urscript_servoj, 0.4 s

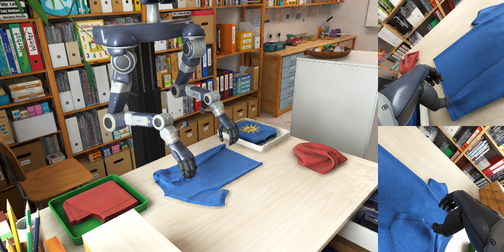R joints -52 -12 39 107 -1 -60 15, 439 -174 69, 0 -1 -100, 100 2 0, 45, tips 15 17 124, 21 77 125, 4 77 125, -12 77 122, -28 79 109. L joints -6 -27 -1 117 -4 -52 7, 359 172 65, 0 -1 -100, -100 2 0, 45, tips 15 -17 124, 21 -77 125, 4 -77 125, -13 -78 121, -27 -79 110. Torso joints 632. Base. Camera 1251 -853 717, -70 61 -38, 67 74 -5
servoj([-0.9043, -0.2168, 0.6884, 1.8678, -0.0239, -1.0524, 0.2536]) # right
rq_move(134) # right
set_thumb([0.015, 0.017, 0.124]) # right
set_index([0.021, 0.077, 0.125]) # right
set_middle([0.004, 0.077, 0.125]) # right
set_ring([-0.012, 0.077, 0.122]) # right
set_little([-0.028, 0.079, 0.109]) # right
servoj([-0.1085, -0.4654, -0.0125, 2.0369, -0.0757, -0.9058, 0.1248]) # left
rq_move(136) # left
set_thumb([0.015, -0.017, 0.124]) # left
set_index([0.021, -0.077, 0.125]) # left
set_middle([0.004, -0.077, 0.125]) # left
set_ring([-0.013, -0.078, 0.121]) # left
set_little([-0.027, -0.079, 0.110]) # left
set_torso([0.632])
set_base([0.000, 0.000, 0.0000])

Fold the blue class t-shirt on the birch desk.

servoj([-0.9015, -0.2002, 0.6995, 1.8827, -0.0214, -1.0798, 0.2334]) # right
rq_move(135) # right
set_thumb([0.015, 0.016, 0.124]) # right
set_middle([0.004, 0.076, 0.125]) # right
set_little([-0.027, 0.079, 0.109]) # right
servoj([-0.1089, -0.4560, -0.0103, 2.0548, -0.0719, -0.9345, 0.1202]) # left
set_thumb([0.015, -0.016, 0.124]) # left
set_middle([0.004, -0.076, 0.125]) # left
set_base([0.000, 0.000, -0.0002])
